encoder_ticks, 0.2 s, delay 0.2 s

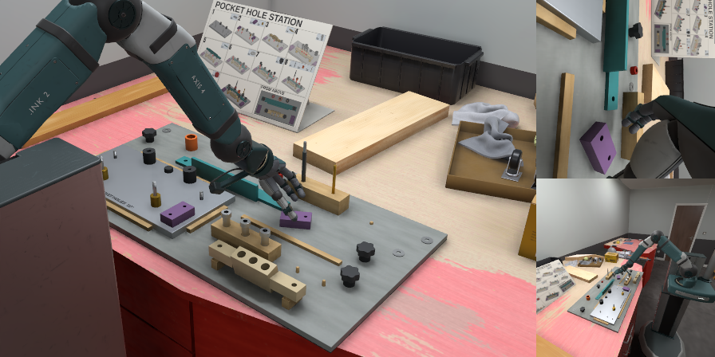R joints 99 45 103 -15 -55, -60 -623 60, -54 -26 -80, 53 -85 -8, 80, tips 15 0 124, 24 94 125, 6 94 126. Torso joints 753. Base. Camera -740 291 779, 55 -67 -50, -77 -64 1
3177,2565,3218,1879,1420,80,15,0,124,24,94,125,6,94,126,753,0,0,2048

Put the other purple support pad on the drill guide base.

3193,2555,3215,1889,1705,80,15,-1,124,24,95,126,6,94,126,753,0,0,2048
